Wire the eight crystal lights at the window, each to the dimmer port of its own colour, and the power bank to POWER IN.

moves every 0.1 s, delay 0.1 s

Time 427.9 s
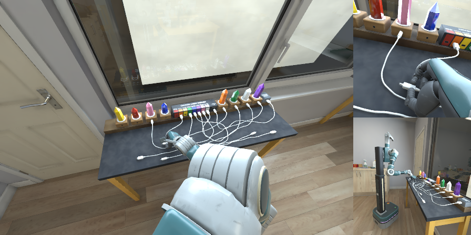C549 R484672349456590500498499600002t518534606i520557608m506545563r490542556l478541551e563630263 E442548

R494506501
hold
hold
hold
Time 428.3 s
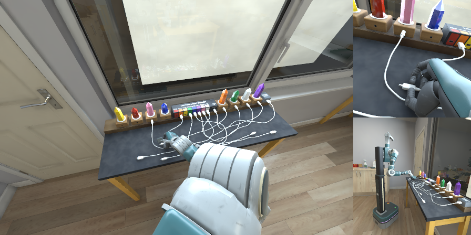C549 R482673350456590500498499600001t517534606i522556608m506545563r490543556l478541551e561631264 E442548

hold
hold
Rt501509496i498491495m500500501r500500501
Rt501504498i498497497m500499505r500499504l500500503
Rt501497501i497505499m500499506r500498508l501498507
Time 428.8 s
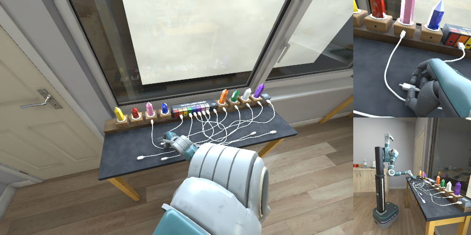C549 R482673350456590500498499600002t518534606i519557608m506544566r490542558l478541553e561631264 E442548

Rt500496500i499507500m500498508r500498505l500499505
Rt500495500i499508500m500499507r500500502
Ri499504501r500500502l500500502
Rt500499500i500501500
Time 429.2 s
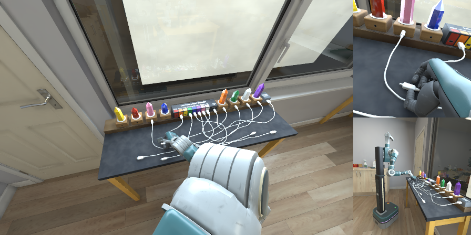C549 R482673350456590500498499600009t518529606i518564608m506543574r490541564l478540558e561631264 E442548

hold
R500500499499499500500r500500502l501500501
R500501499499495499500
R501502499500492499500
R502503499500491499500r500499501l500499501
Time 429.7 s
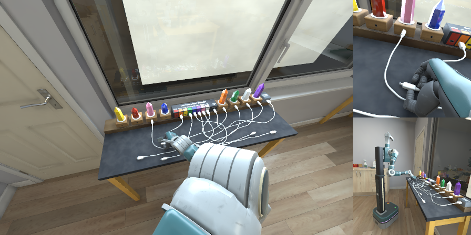C549 R482674350456590496492500600009t518530606i518564608m506543574r490541565l479540559e564629267 E442548

R501504499499493500500
R500503499500496500500
R499504499
R499504499
